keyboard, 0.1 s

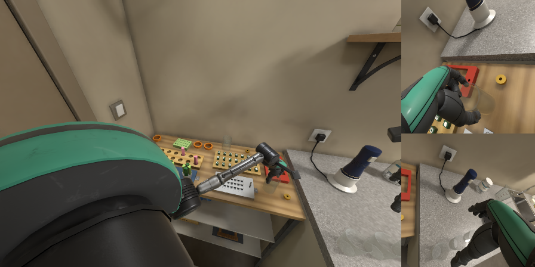R 492 312 192, 0 100 0, 78 0 63, 96, tips 15 -12 123, 21 106 124, 4 106 125, -13 107 122, -28 104 102. L 338 528 397, 1 100 0, -87 0 -50, 37, tips 15 -11 124, 15 -83 126, 6 -44 74, -10 -41 66, -22 -39 59. Base. Head 51 34. Camera 612, 0 57 82, 100 1 0

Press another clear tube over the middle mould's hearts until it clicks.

L> r2 x16 thumb 0 -8 -1 index 0 7 -1 middle 0 0 -2 little 0 0 -1
